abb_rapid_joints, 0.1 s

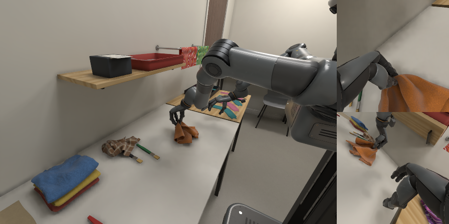R joints 29 106 -61 127 154 5 -67, 473 -320 864, 30 15 -94, 83 44 33, 67, tips 17 5 123, 27 88 124, 6 89 124, -16 88 121. L joints 104 21 -125 87 66 -43 110, 631 -46 854, -6 0 -100, -100 -6 6, 3, tips 12 -31 124, 24 -47 124, 6 -53 126, -13 -46 120. Torso joints 647. Base. Camera 262 688 1317, 46 -77 -43, -85 -52 2
T_ROB_R: MoveAbsJ [29.0,106.4,-61.2,126.7,154.4,5.5,-66.6], vmax, fine, tool0;
T_ROB_R: g_MoveTo 66.6;
T_ROB_R: Set_thumb [17.2,5.4,123.2];
T_ROB_R: Set_index [27.4,88.3,124.2];
T_ROB_R: Set_middle [5.6,88.5,124.4];
T_ROB_R: Set_ring [-16.3,88.2,121.3];
T_ROB_L: MoveAbsJ [104.4,21.0,-124.7,86.9,66.0,-43.2,109.9], vmax, fine, tool0;
T_ROB_L: g_MoveTo 2.7;
T_ROB_L: Set_thumb [12.0,-31.1,124.2];
T_ROB_L: Set_index [23.5,-47.4,123.9];
T_ROB_L: Set_middle [5.6,-53.2,126.5];
T_ROB_L: Set_ring [-12.5,-46.5,120.0];
Set_torso [646.9];
Set_base [0.0,0.0,0.0];

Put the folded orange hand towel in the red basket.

T_ROB_R: MoveAbsJ [29.0,106.5,-61.2,126.8,154.4,5.5,-66.6], vmax, fine, tool0;
T_ROB_R: g_MoveTo 66.8;
T_ROB_R: Set_thumb [17.0,5.2,123.2];
T_ROB_R: Set_index [27.5,88.2,124.2];
T_ROB_R: Set_middle [5.6,88.8,124.7];
T_ROB_R: Set_ring [-15.9,87.4,121.4];
T_ROB_L: MoveAbsJ [101.0,17.8,-125.3,79.1,68.4,-40.8,105.5], vmax, fine, tool0;
T_ROB_L: g_MoveTo 0.0;
T_ROB_L: Set_thumb [23.0,-78.0,100.0];
T_ROB_L: Set_index [21.8,-23.6,110.3];
T_ROB_L: Set_middle [5.6,-36.2,117.4];
T_ROB_L: Set_ring [-11.9,-42.4,118.0];
Set_base [-0.1,0.0,0.0];
